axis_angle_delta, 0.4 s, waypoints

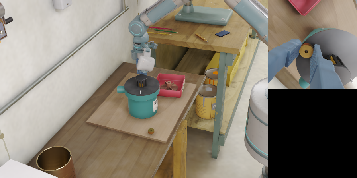R 644 99 171, -2 0 -100, -72 69 1, 24. Base. Camera -58 1294 1017, 45 -70 -55, -86 -50 -6

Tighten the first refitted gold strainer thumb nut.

position: 1.0 0.4 0.0; rotation: -0.01 -0.01 -1.00 54.2; gripper: 0.0
base: 0.0 0.0 0.0
